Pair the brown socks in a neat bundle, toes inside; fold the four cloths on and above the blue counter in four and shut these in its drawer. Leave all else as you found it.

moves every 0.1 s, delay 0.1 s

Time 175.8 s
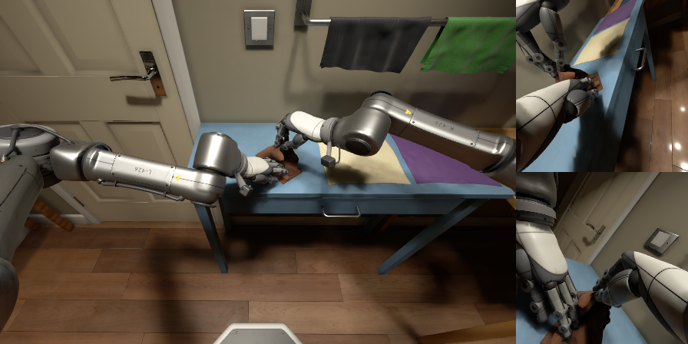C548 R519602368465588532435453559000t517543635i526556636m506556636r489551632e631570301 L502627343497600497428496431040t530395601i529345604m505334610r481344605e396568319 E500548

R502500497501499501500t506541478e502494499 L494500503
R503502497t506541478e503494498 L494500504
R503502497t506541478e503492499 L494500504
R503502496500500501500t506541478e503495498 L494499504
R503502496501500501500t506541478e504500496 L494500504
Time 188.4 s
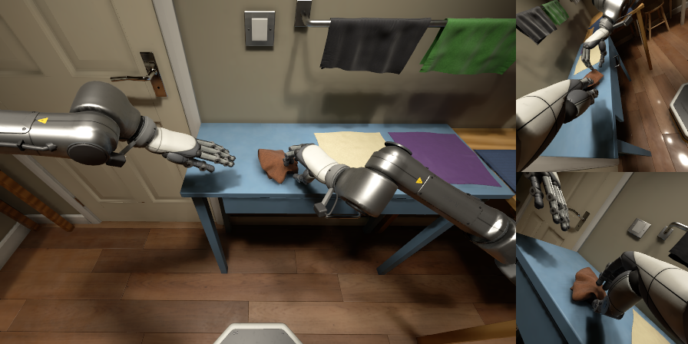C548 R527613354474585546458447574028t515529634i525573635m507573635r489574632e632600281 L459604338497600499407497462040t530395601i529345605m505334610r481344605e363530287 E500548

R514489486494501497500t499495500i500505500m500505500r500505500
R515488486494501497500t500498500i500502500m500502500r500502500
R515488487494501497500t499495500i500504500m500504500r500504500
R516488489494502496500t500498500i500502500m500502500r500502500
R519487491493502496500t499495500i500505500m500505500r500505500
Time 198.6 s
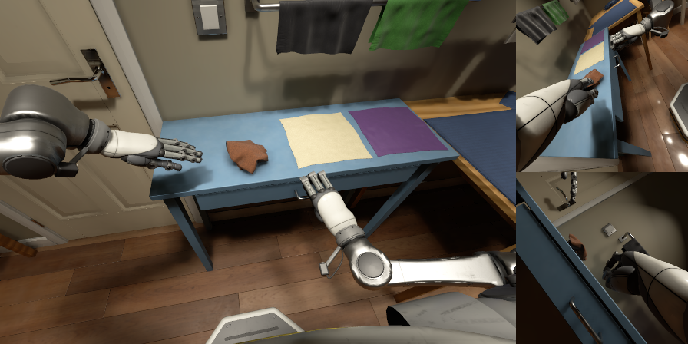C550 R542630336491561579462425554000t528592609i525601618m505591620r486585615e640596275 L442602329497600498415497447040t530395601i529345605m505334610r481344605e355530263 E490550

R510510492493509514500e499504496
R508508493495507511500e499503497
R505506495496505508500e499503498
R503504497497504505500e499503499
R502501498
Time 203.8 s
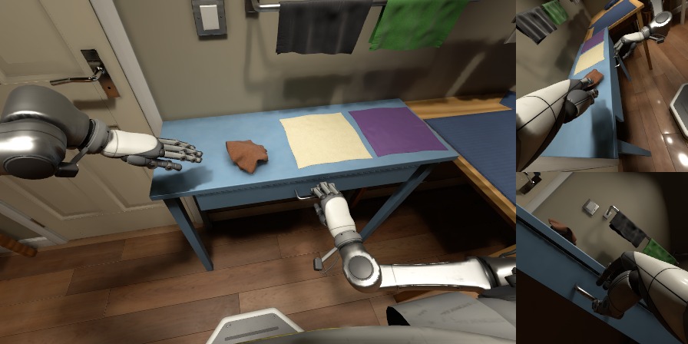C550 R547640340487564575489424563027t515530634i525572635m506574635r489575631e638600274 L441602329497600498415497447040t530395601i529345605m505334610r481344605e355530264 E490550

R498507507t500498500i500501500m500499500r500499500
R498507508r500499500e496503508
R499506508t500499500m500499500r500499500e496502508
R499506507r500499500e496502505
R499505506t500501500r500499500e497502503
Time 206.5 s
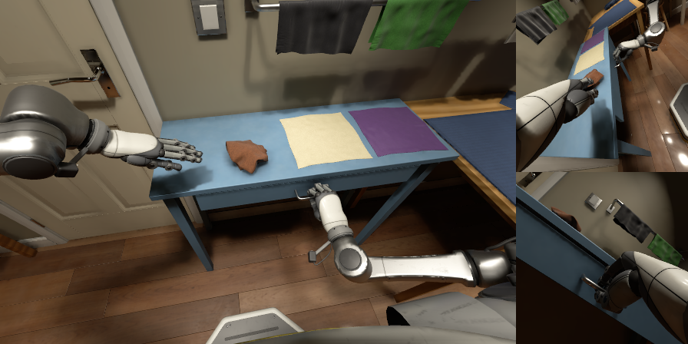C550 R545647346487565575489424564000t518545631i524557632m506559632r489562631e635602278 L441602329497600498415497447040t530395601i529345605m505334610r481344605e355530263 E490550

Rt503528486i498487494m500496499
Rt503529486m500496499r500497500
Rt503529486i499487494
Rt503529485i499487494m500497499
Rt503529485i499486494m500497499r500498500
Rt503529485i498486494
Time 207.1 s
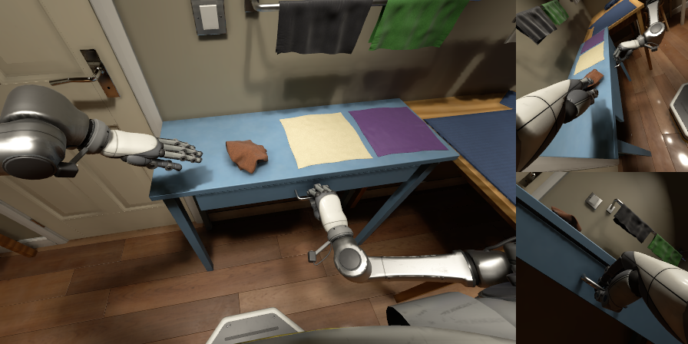C550 R545647346487565575489424564000t518546632i524556632m506557632r489559632e635602278 L441602329497600498415497447040t530395601i529345605m505334610r481344605e355530263 E490550

Rt503530485m500497499
Rt503530484
Rt503531484i498486493
Rt503531484m500497499r500499500
Rt503531484
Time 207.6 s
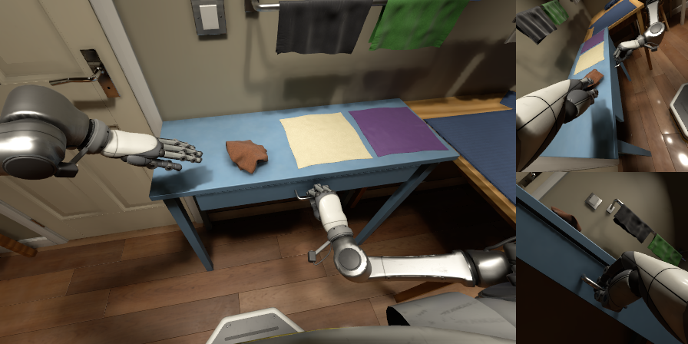C550 R545647346487564575489424563000t518545632i527554633m506555632r489558632e635602278 L441602329497600498415497447040t530395601i529345605m505334610r481344605e355530263 E490550

R499495497t504531484i493487494
R500495494t504532483m499497498
R500495493t504531484
R501495491t504531484i499484492m500496498r500493497
R501494489t504531484i500484493
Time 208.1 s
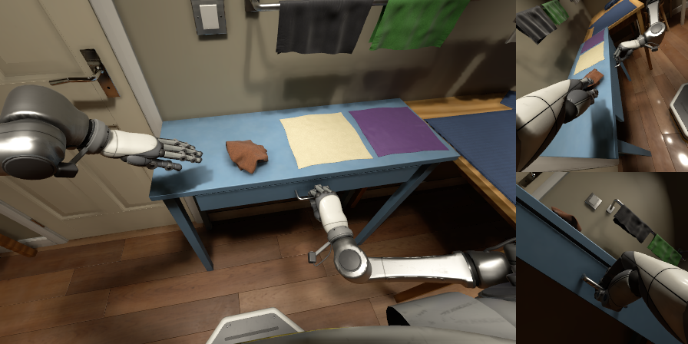C550 R546647345487564575489423563000t518546632i521556633m506555632r489558632e635603277 L441602329497600498415497447040t530395601i529345605m505334610r481344605e355529263 E490550

R501494487t504531484
R502494485t504531483
R502494482t504531483i498483491m499494497
R502494480t504530483
R502494480t504531484i496483492
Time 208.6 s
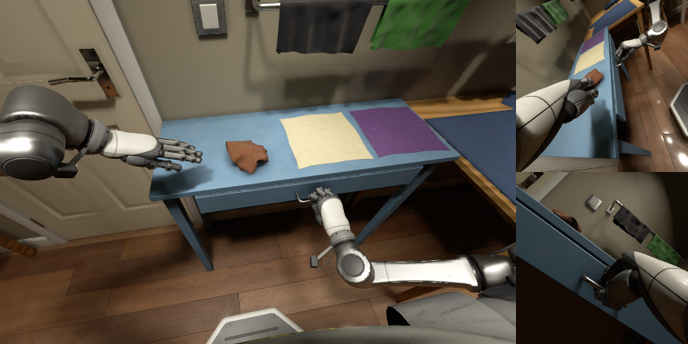C550 R546647342487564575488424563000t518547632i527556634m506555633r489557632e636602275 L442602329497600498415497447040t530395601i529345605m505334610r481344605e355529262 E490550

R501494482t504531483i493486493
R501495485t504532483i493488494
R502495485t504532483i495486493m500497498e503497496
R502495483t504532483e504497496
R502495481t504532483e503498494
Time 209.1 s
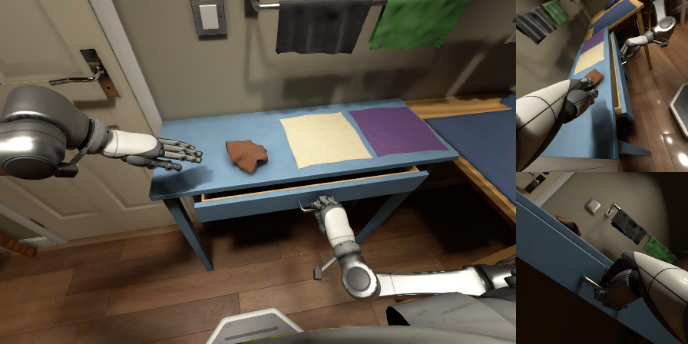C550 R547647335487564575488423563000t518546633i524555634m506554632r489556631e637602272 L441602329497600498415497447040t530395601i529345605m505334610r481344605e355529263 E490550

R502495480t504532483
R503495480t504532483
R502495480t504532483
R502495480t504532483
R502495480t504532483
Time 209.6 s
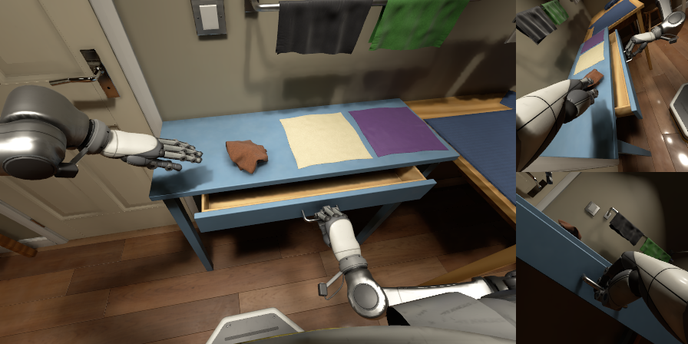C550 R549647326487564575488423563000t518546633i524555634m506554632r489556631e639602267 L441603329497600498415497447040t530395601i529345605m505334610r481344605e355530263 E490550

R502495480t504532483
R502495480t504532483
R502495480t504532483
R502495480t504532483e503498494
R502495481t504532483
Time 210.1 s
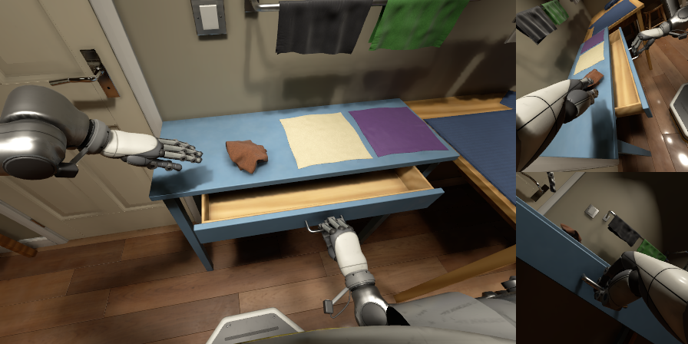C550 R550647318487564575488423563000t518546633i524555634m506554632r489556631e640602262 L441602329497600498415497447040t530395601i529345605m505334610r481344605e355530263 E490550

R502495483t504532483
R502495483t504532483
R502495483t504532483
R502495485t504532483
R501495487t504532483
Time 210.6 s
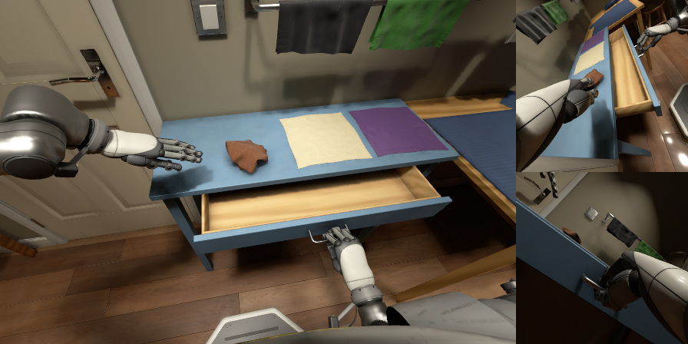C550 R552647310487564575488423563000t518546633i524555634m506554632r489556631e641601259 L441602329497600498415497447040t530395601i529345605m505334610r481344605e355530263 E490550

R501495488t504532483
R501495490t504532483
Rt504532483
Rt504532483
Rt504532483
Rt504532483
R500495496t504532483
R500495494t504532483
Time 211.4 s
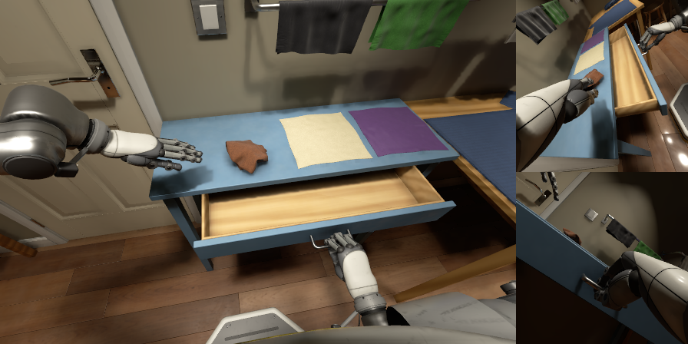C550 R552647307487564575488423563000t518546633i524555634m506554632r489556631e642601257 L441602329497600498415497447040t530395601i529345605m505334610r481344605e355530263 E490550

R500496492t504532483
R501496490t504532483
R501496488t504532483
R501496487t504532483
R501497487t504532483
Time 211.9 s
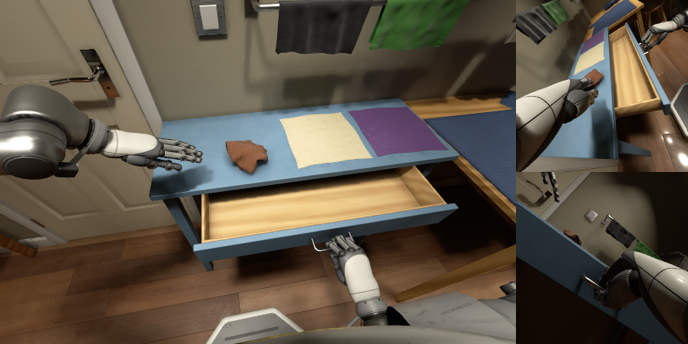C550 R553647305487564576488423563000t518546633i524555634m506554632r489556631e642601255 L441602329497600498415497447040t530395601i529345605m505334610r481344605e355530263 E490550

R501497488t504532483
R501497489t504533483i497484492m500495498
R501497491t504533483e501499500
R500498493t504533483
Rt504533482
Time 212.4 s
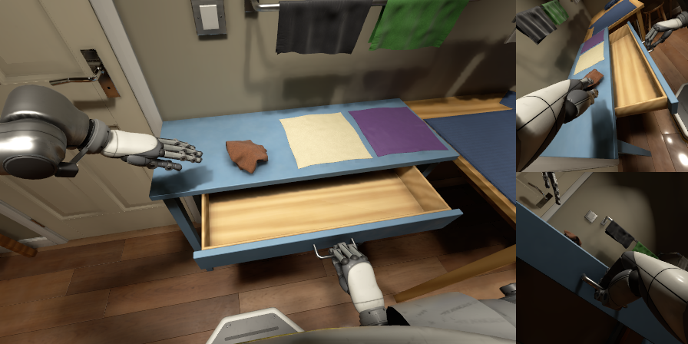C550 R553647301487564576488423563000t518546633i520555634m506554633r489556631e642601253 L441602329497600498415497447040t530395601i529345605m505334610r481344605e355530263 E490550

R500497496t504533482
Rt504533482
Rt504533482
Rt504533482
R500497496t504533482
R500497495t504533482
R501498493t504533482
R501497491t504533482
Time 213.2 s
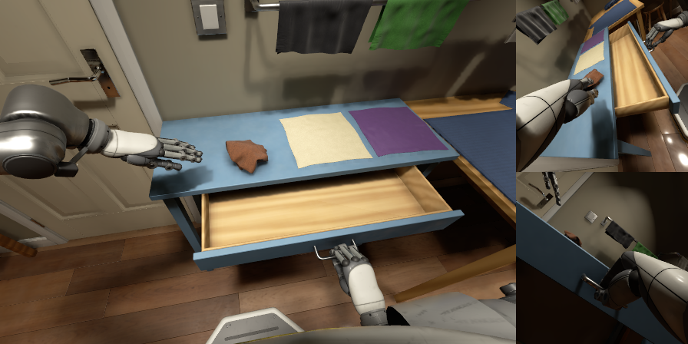C550 R553647300487564576488423563000t518546633i520555633m506553633r489556631e642600253 L441602329497600498415497447040t530395601i529345605m505334610r481344605e355529263 E490550

R501497490t504533482
R501497490t504533482
R501497490t504533482
R501497489t504533482
R501498489t504533482
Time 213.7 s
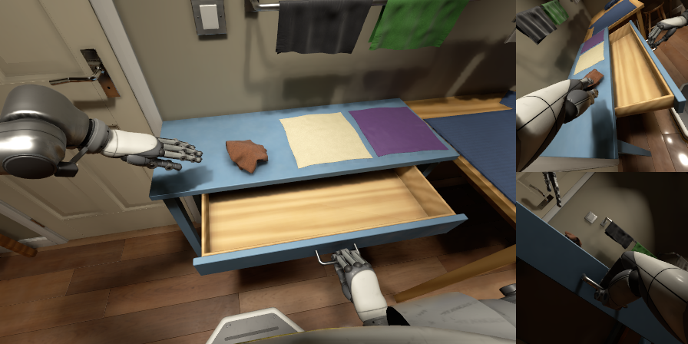C550 R554647296487564576488423563000t518546633i520555633m506553633r489556631e643600251 L441602329497600498415497447040t530395601i529345605m505334610r481344605e355529263 E490550

R501497490t504533482
R501497491t504533482
R501497493t504533482
R501497494t504533482
Rt504533482
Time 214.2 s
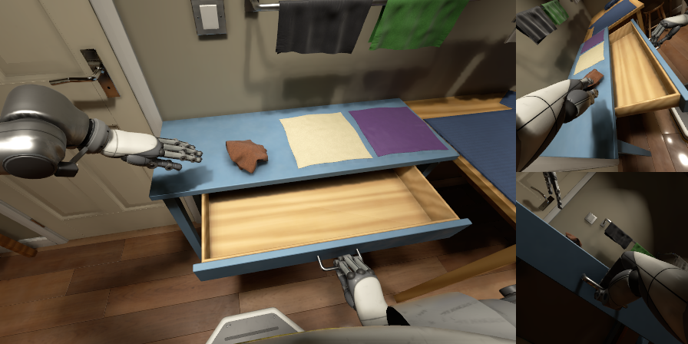C550 R555647293487564575488423563000t518546633i520555634m506553633r489556631e643600249 L441602329497600498415497447040t530395601i529345605m505334610r481344605e355529263 E490550

Rt504533482m499495497
Rt504533482
Rt504533482
Rt502517493i502490496m500498499r500497499
Rt500499500i501500500m501500500r500499500
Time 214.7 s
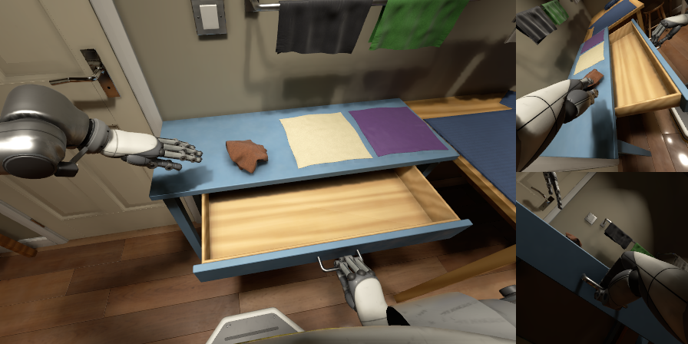C550 R555647293487564575488423563000t518546633i519555634m505553632r489556631e643600249 L441602329497600498415497447040t530395601i529345605m505334610r481344605e355529263 E490550

Ri499501500m500501500r500501500
R500498498i499501500m500501500
Rt500501499i499501500m500501500r500501499
Rt500501499i500501500m500502500r500502500
Rt500499499i499502500m500503500r500503500
Ri500501500m500503500r500503500
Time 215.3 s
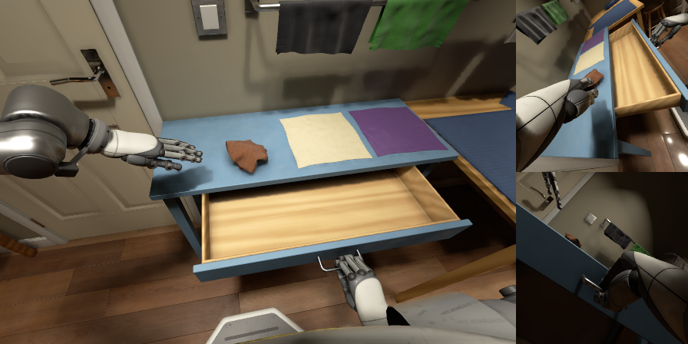C550 R555646293487564575489423563000t517542633i519558634m506556633r489559632e643600249 L441602330497600498415497447040t530395601i529345605m505334610r481344605e355530264 E490550

Rt500498500i500502500m500503500r500503500
Rt499496501i502504501m501505501r500506500
Rt499496501i503505501m501506501
Ri503505501m501505502
Rt499496500i503505500m500505501r500503500
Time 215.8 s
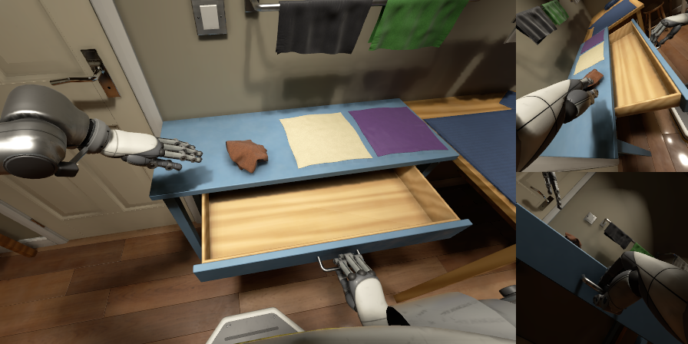C550 R555646293487564575489424563010t516537634i522563635m507563634r489566632e643600249 L441602330497600498415497447040t530395601i529345605m505334610r481344605e355530264 E490550

R500499499i502504500r500503500
hold
Rm500501500
R500499500t499497500i501503500m500503500r500502500
Rr500502500
R500498500t499496500i500504500m500504500r500503500
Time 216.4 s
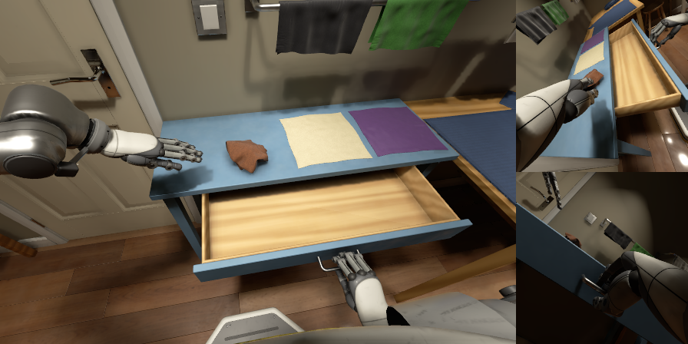C550 R555646293487564575489424563019t516533634i524568635m506568635r489569632e643600249 L441602330497600498415497447040t530395601i529345605m505334610r481344605e355530264 E490550

R500498499t499497500m500503500r500503500
hold
R500499499
R500498498t500498500i500501500m500501500r500501500
R500496496
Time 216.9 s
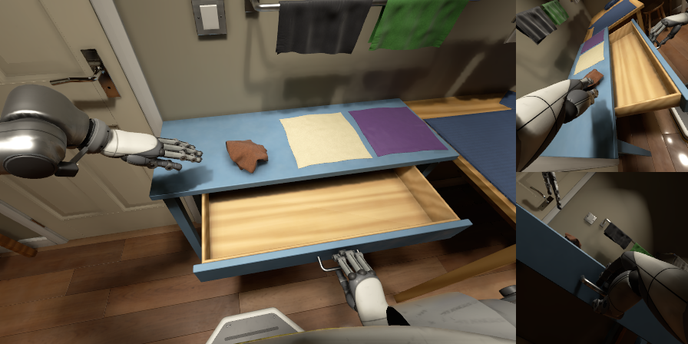C550 R555646293487564575489424563027t515529634i524572635m506573635r489573632e643600249 L441602330497600498415497447040t530395601i529345605m505334610r481344605e355530264 E490550

R501494494i500502500m500502500r500502500
R502492491
R502491489t500498500i500502500r500502500
R502490488m500501500
R501491489i500501500m500501500r500501500
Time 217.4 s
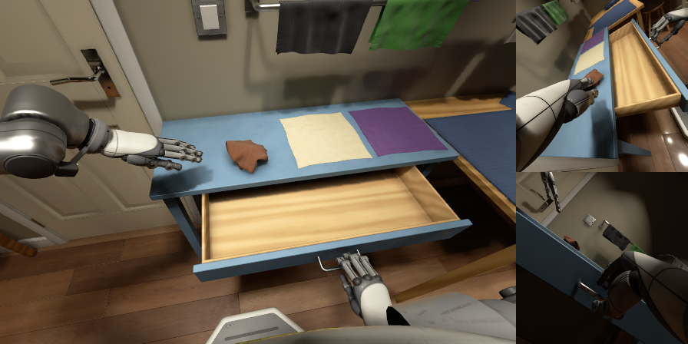C550 R556642289487564575489424563032t515527634i524575635m507575635r489576632e644598247 L441602330497600498415497447040t530395601i529345605m505334610r481344605e355530264 E490550

R501492490m500501500
R501494493
hold
hold
hold
R500497499 L500497499
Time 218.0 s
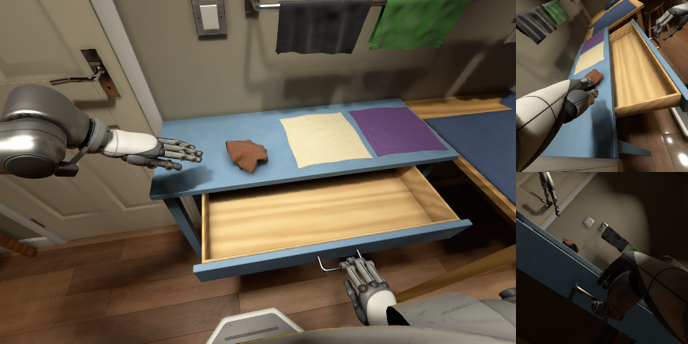C550 R556639286487565575489424563033t515526634i524575635m507576635r488576632e645596245 L441602330497600498415497447040t530395601i529345605m505334610r481344605e355530264 E490550

R500491499e499493504 L500491499e501490501
R500483499e499484504 L500483499e501481502
R500477499e500478502 L500476499e501476501
R500474499e501477500 L500474499e500477500
R500476499e501478500 L500475498e500478500
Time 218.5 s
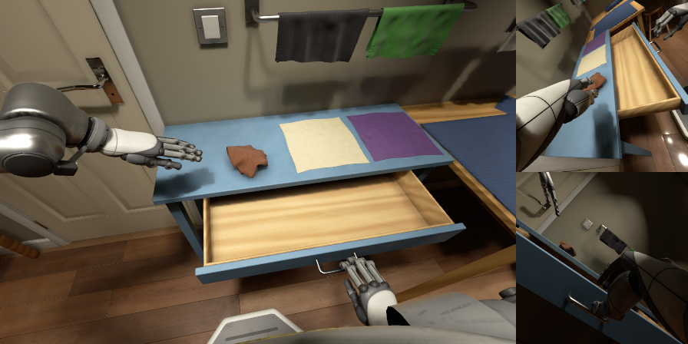C550 R556638285487564575489424563033t515526634i524575635m507576635r488576632e645597246 L441601330497600498415497447040t530395601i529345605m505334610r481344605e355530264 E490550

R500478499e500479500 L500477499e500479501
R500479499e500480500 L500479499e500480502
R500480500e500480500 L500481499e500481502
R500485500e498482501 L500485499e500483503
R500493499 L500492499
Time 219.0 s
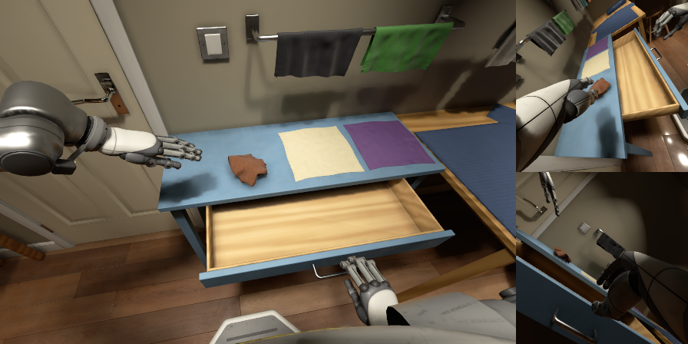C550 R556638286487564575489424563033t515526634i524575635m507576635r488576632e646597246 L441601330497600498415497447040t530395601i529345605m505334610r481344605e355529264 E490550

hold
hold
hold
hold
R498499506t500499500i500501500m500501500r500501500
R495498513500499501500
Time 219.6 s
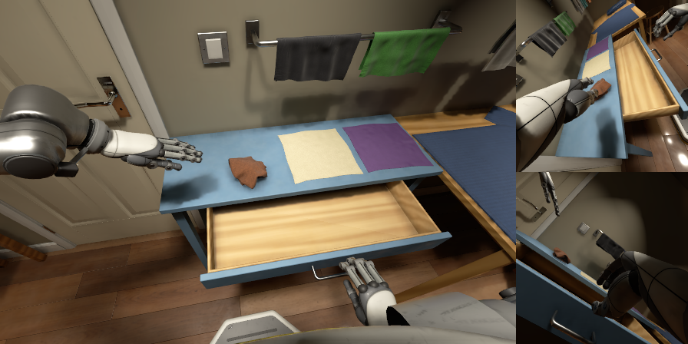C550 R556639285487564575489424563033t515526634i524575635m507576635r488576632e645597246 L441602330497600498415497447040t530395601i529345605m505334610r481344605e355529264 E490550

R492498520500498501500
R490498524500498500500t500499500i500501500
R488498529501498500500
R487497530501497500500m500501500r500501500
R486497532500496500500e496502525
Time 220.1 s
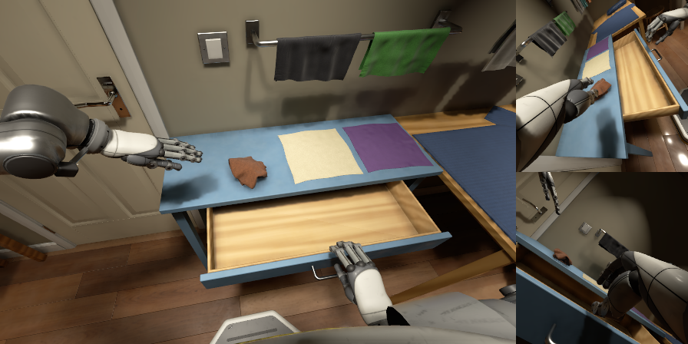C550 R551639297485564575487423563036t514525634i524577635m507577635r488577632e644598252 L441602330497600498415497447040t530395601i529345605m505334610r481344605e355529264 E490550

R486497533500496500500t500499500i500501500e495501527
R485496533500496500500e494502526
R484496532500496500500e494502524
R485496529500496501500
R486495526500496500500
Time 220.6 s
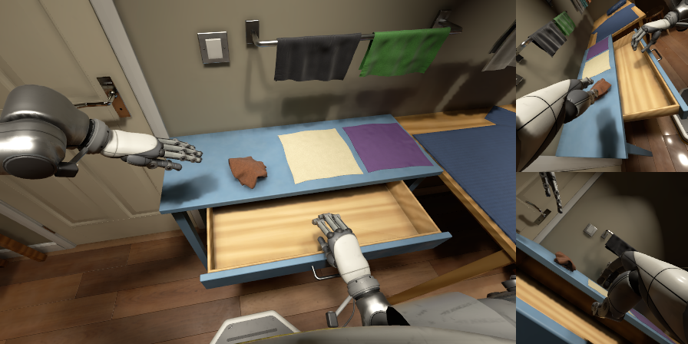C550 R543638314479564574483423562037t514524634i525578635m507578635r488578632e641600265 L441602329497600498415497447040t530395601i529345605m505334610r481344605e355529264 E490550

R486495524499495500500
R485494522498494499500t500499500m500501500r500501500
R484492522496494498500e496493524
R483490521494494497500e495492526
R482489521492493497500e495490526
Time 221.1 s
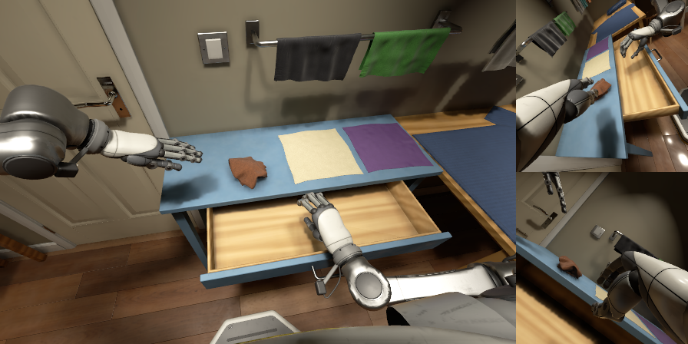C550 R535636328474567569476426563038t514524634i525578635m507578635r488579632e638599275 L441602329497600498415497447040t530395601i529345605m505334610r481344605e355529263 E490550

R481488520491493496500i500501500e495488528
R482487518490493495500
R482488517490493495500
R483488515491493496500
R484488514491493496500
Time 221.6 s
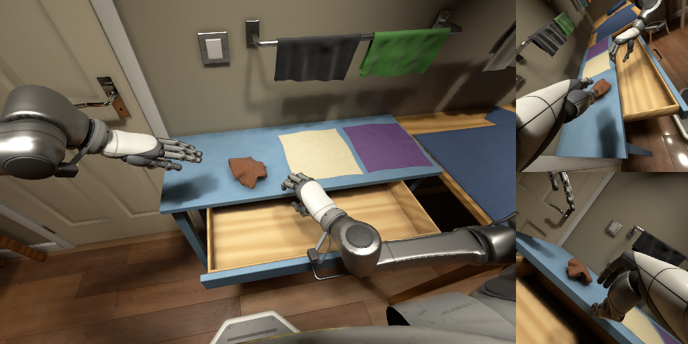C550 R525631338472580553462440570039t514523634i525579635m507579635r488579632e635592290 L441602329497600498415497447040t530395601i529345605m505334610r481344605e355529263 E490550

R486489513492493495500
R486490512492494495500
R486490511492494495500
R485489511492493494500e488474530
R485489511492493494500e487471530
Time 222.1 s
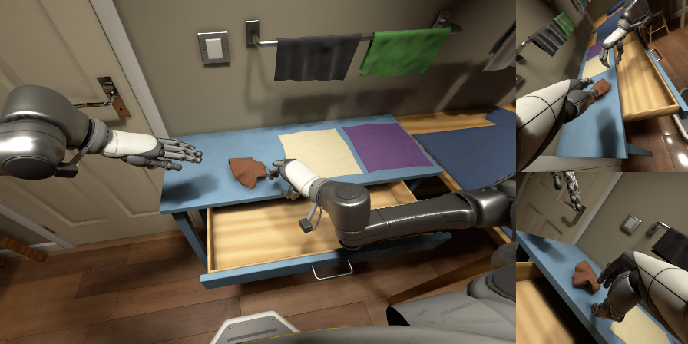C550 R517626344474589537449455573039t514523634i525579635m507579635r488579632e631583304 L441602329497600498415497447040t530395601i529345605m505334610r481344605e355529263 E490550

R486489510492494494500
R487490509493494494500
R488491508493494493500
R489492507493494494500
R491492506494495495500
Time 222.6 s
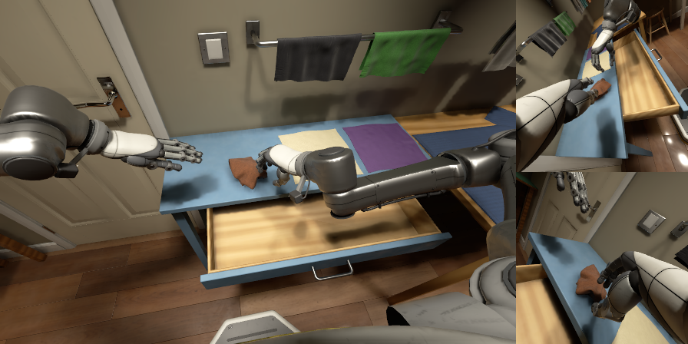C550 R510622349481596521436472571039t514523634i525579635m507579635r488579632e623569318 L442603329497600498415497447040t530395601i529345605m505334610r481344605e355529263 E490550

R493493504496496496500
R495494503497497497500
R497496501
hold
hold
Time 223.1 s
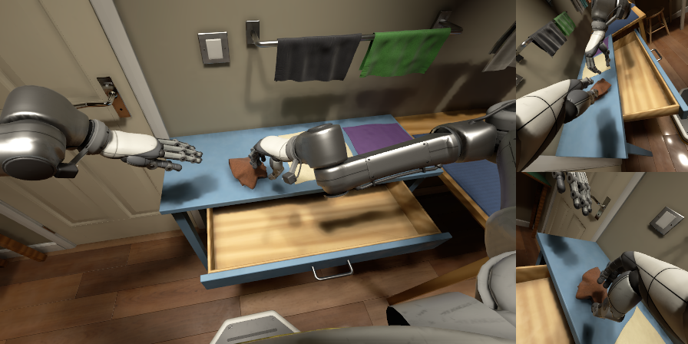C550 R506619351487598512429482569039t514523634i525579635m507579635r488579632e619561323 L442603329497600498415497447040t530395601i529345605m505334610r481344605e356529263 E490550

hold
Lt499503503i500502502
Lt494523520i499511512m500507507r501502503
Lt487558535i497525522m501521517r503512511
Lt482592530i497533524m502538522r505527521
Lt484589511i497530517m502538516r506530519
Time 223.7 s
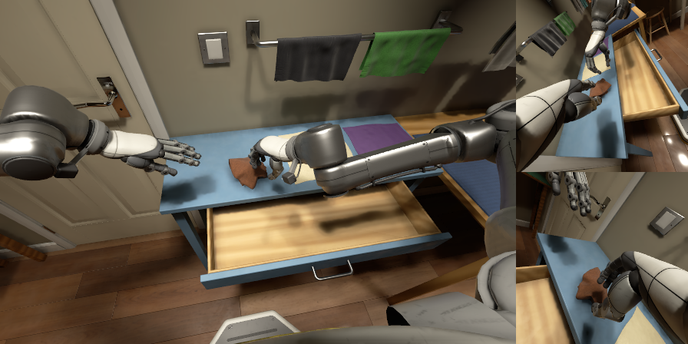C550 R506619351487598512430482569039t514523634i525579635m507579635r488579632e619561323 L442603329497600498415497447053t525419622i528357617m505344619r482348610e355529263 E490550

Li499519509m501526508r505529513
Lt496527495m500515502r502518506
Lt499509498
Li500499500r500502501
B500497500
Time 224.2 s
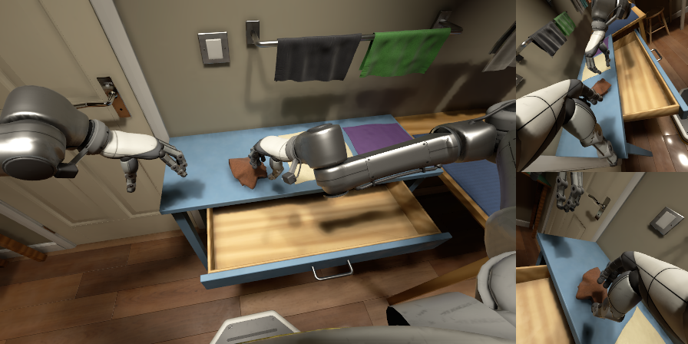C550 R506619351487598512430482569039t514523634i525579635m507579635r488579632e619561323 L442603329497600498415497447104t509509633i525388635m507386636r488386631e355529263 E490550

B501490500
B501479500
R503500500500500500500 L504499500 B502468499
B502458499
B503449499
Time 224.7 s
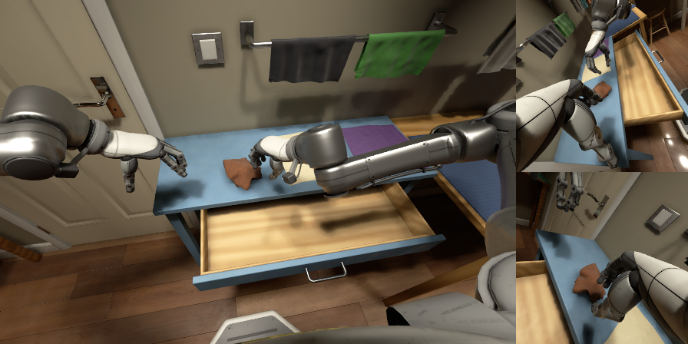C550 R507619351487598512429482569039t514523634i525579635m507579635r488579632e621561324 L442603329498600498415497447104t509510633i525389635m507387636r489386631e357529264 E490550

B504441499
B504436499
B504433499
B504432499
B504432499
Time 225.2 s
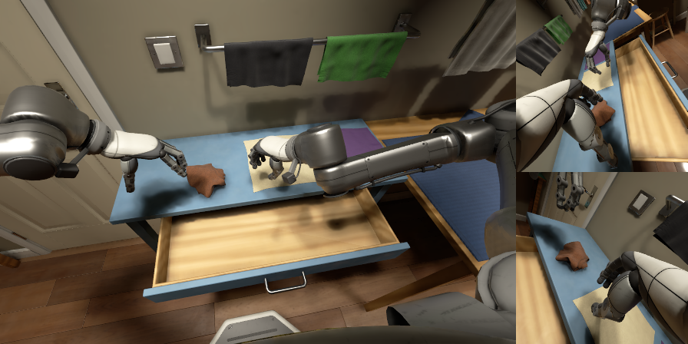C550 R506619351487598512429482569039t514523634i525579635m507579635r488579632e619561323 L442603329497600498415497447104t509510633i525389635m507387636r489386631e356529263 E490550

B504434499
B503439499
B503445499
B503453499
B502462499
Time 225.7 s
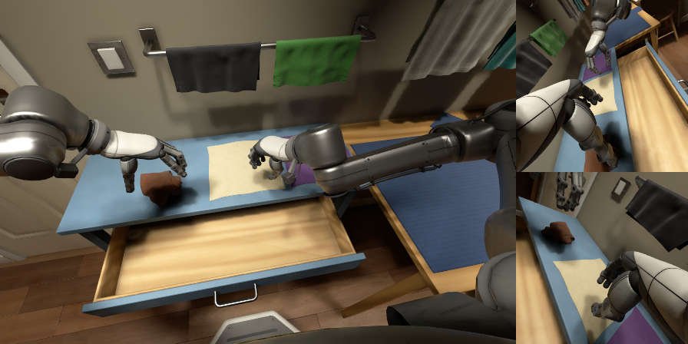C550 R506619351487598512430482569039t514523634i525579635m507579635r488579632e618561323 L441603329497600498415496447104t509510633i525389635m507387636r489386631e355529263 E490550

B501472499
B501483500
hold
hold
hold
